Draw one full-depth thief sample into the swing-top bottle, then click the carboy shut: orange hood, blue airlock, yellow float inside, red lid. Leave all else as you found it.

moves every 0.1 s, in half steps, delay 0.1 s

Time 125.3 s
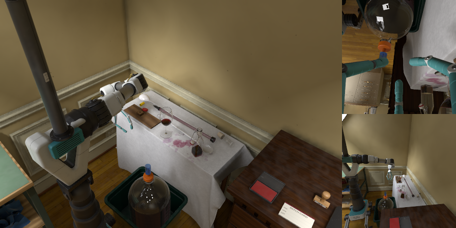C540 R429807583551570451584470545044t500471700i525514700m476514700e449709569

R496456606544518518500
R504458610544518518500
R511460613544518518500
R519462619544518518500
R528466623544518518500
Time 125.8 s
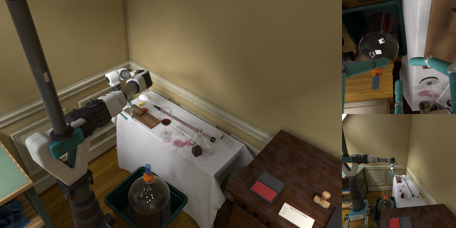C540 R428800607537588470592470524044t500471700i525514700m475514700e456702567

R532468625544518518500
R536470629544518518500
R535470628544518518500
R536472629544518518500
R535472628545518516500
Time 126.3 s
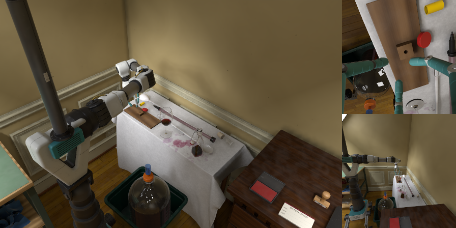C540 R434794635523597494597477503044t500471700i525514700m475514700e461698564

R535474628545516516500
R533480624545516516500
R532490615543516517500
R524520585530512513500
R514548552520508507500
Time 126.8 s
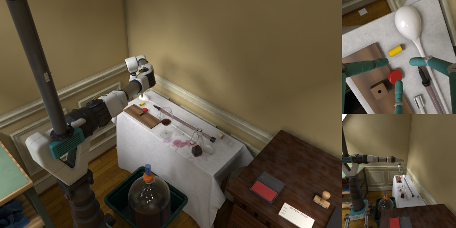C540 R441791663513597521598490485044t500471700i525514700m475514700e461698564

R506558522510502503500
R501550506
R501528498
R499512494
hold
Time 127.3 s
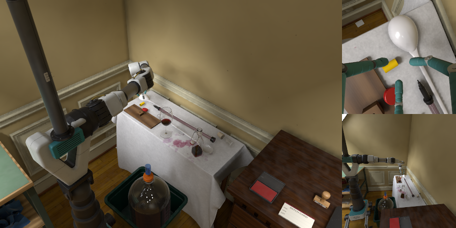C540 R443801669512596527598493483044t500471700i525514700m475514700e458702566

hold
hold
R500514497497500500500e470512510
R498534496495500504500e458526516
R497552498492500504500e444546518
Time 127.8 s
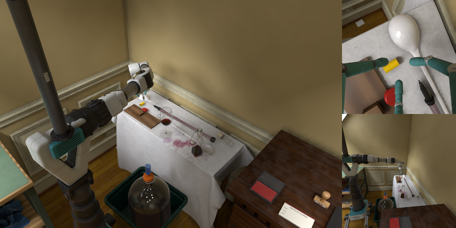C540 R443803668511596526598493483044t500471700i525514700m475514700e457702566

R497560498492500504500e438558516
R498560496493500502500
R499554494496500502500
R499542494
R500532493
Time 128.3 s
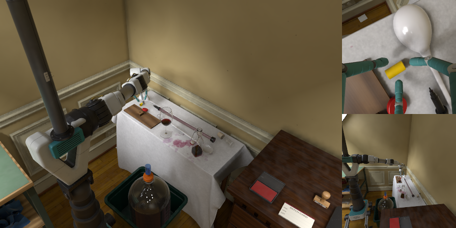C540 R442815669509597521598495483044t500471700i525514700m475514700e448710569

R500518493
R500508493
hold
Rt500504500i497499500m503499500
R499496494t500510500i492496500m507496500
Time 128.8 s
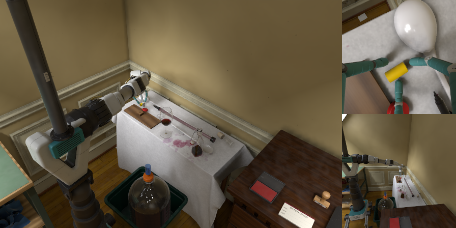C540 R442819668509597521598495483044t500472700i525514700m476514699e446714569

Rt500503499i497499499m503499499
Rt500507498i492495498m509495498
Rt500505500i497498500m503498500
Rt500503501m502499501
Rt500499500
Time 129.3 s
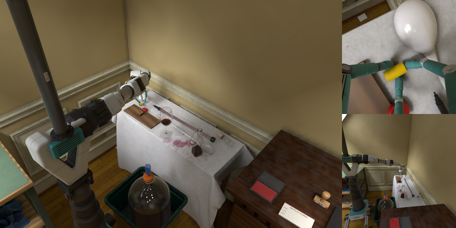C540 R442819669509597521598495483025t500482699i517510699m483510699e445714569

Rt500502498i496497498m504497498
Rt500502499m504498499
Rt500504500i495497499m505497499
hold
Rt500505499i495498499m506496498
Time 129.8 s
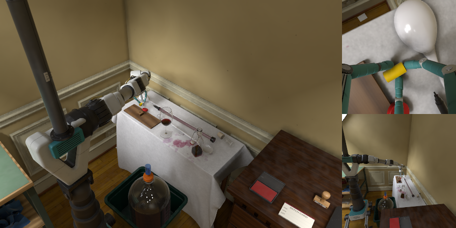C540 R442819669509597522598495483022t500482699i515508699m485509699e445714569

Rt500505498i494497498
hold
Rm507495498
hold
Rt500505499
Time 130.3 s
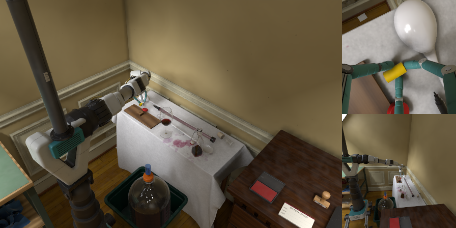C540 R442819669509597521598495483021t500483699i514508699m485509699e445714569

Ri494497498
Rm507495497
R499492492t500506498i493497498m508495497
R497490490
Ri493496498m508494497
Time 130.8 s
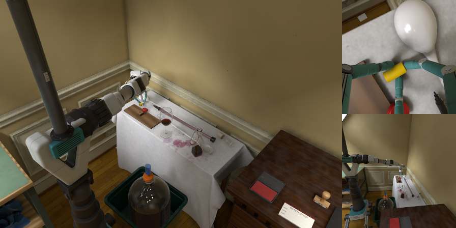C540 R442819668509597521598495483021t500483699i514508699m485509699e446714569

hold
hold
R499474494t500506498i493496498
R499450494i492496498m509494497
R500422493t500507498
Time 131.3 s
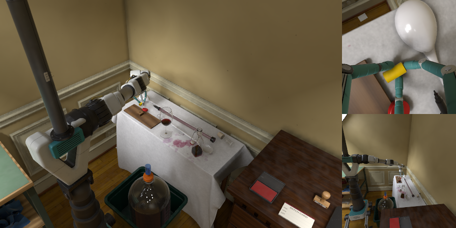C540 R442818668509597522598495483021t500483698i514508699m485509699e447713569

R500406490
R498402476496500492500
R497410460491498486500
R495438436485498474500
R497466420479498465500
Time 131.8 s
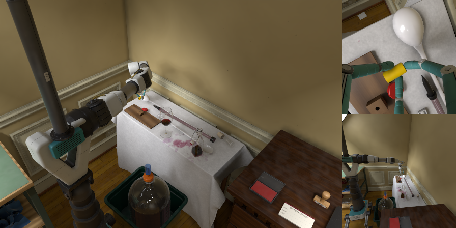C540 R442800665513597519598490484021t500484698i514508699m485509699e455702567

R496490408477498458500
R497498403475498457500
R497502403475498457500
R498502402475498457500i492496497m509493496
R497504403475498457500
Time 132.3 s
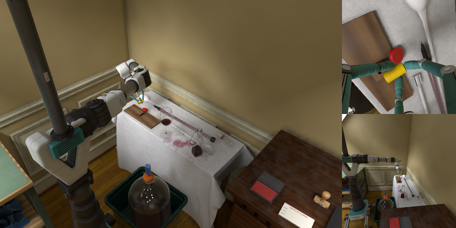C540 R443798645540592504591461490021t500484698i514508699m485509699e455700567

R495504402476498455500
R497506403476500455500
R498508402475498457500
R498508402475498457500
R499508400475498457500
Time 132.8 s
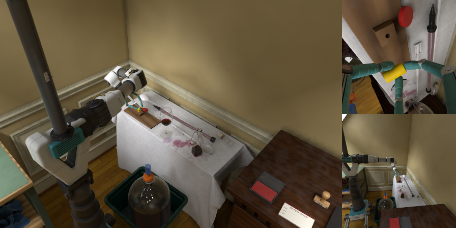C540 R443799625566575490575434501020t500483698i513508699m485509699e448703570

R499508397476500455500
R501510394479500455500e443536510
R503512388483500453500
R506514385486500452500
R509514380494500451500e439532505
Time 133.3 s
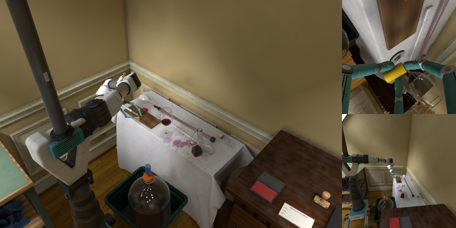C540 R444800603586548481551415513020t500483698i513508699m485509699e439709572

R513516375500502453500e430524508
R516514375510504453500e422518507
R519512377516506455500e429524502
R521512384524506458500e440532498
R524512391530506463500e452536494
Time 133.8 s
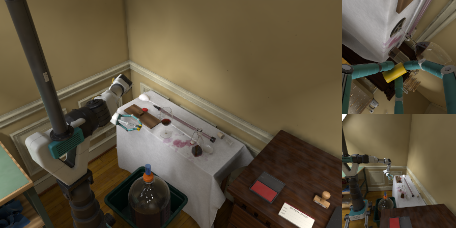C540 R447801578596517480520402510020t500483698i513508699m485509699e426714573

R523512398535506466500e464538491
R526512405540506470500e476540489
R525512412542504474500
R523510418544502478500
R523510425545502479500
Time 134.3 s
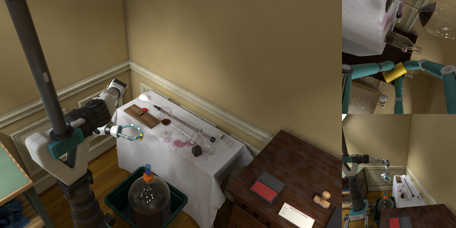C540 R451803559598500479496401485020t500483698i513508699m485509699e419721572

R522508429544502480500
R523508432544500480500i494496498m509493497
R523508432546500482500
R523508432547500480500
R523508432547500480500
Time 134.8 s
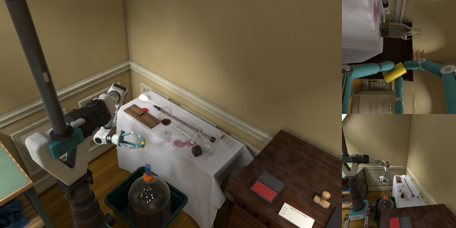C540 R456805544597492478482412455020t500483698i514508699m485508699e419728570

R523508432546500482500
R523508432546500482500
R523512432546500482500
R522518437544500480500
R518532446537498483500
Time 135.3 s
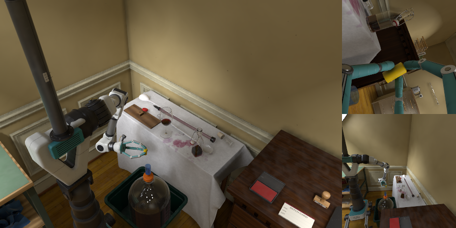C540 R460807530596486474471435430020t500483698i514508699m485508699e420734567

R514546458528500489500
R509560474518498493500
R505564486510500497500
R502558494
R501546496
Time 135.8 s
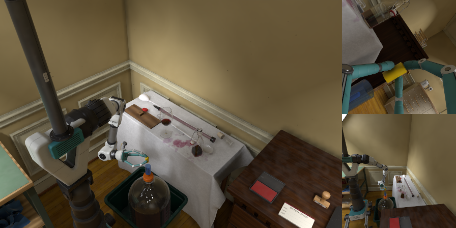C540 R462817524595482473467449420020t500483698i514508699m485508699e417744562

R500528497
R500514497
hold
Rt499507498m510493496
hold
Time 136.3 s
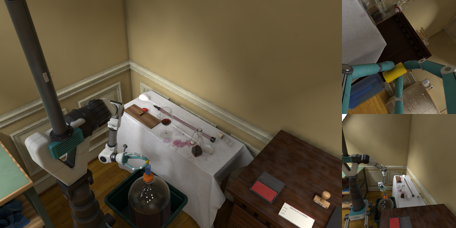C540 R462823524595483472467449420020t500483698i514508699m485508699e414749558

hold
hold
R501498498
R502500501
hold
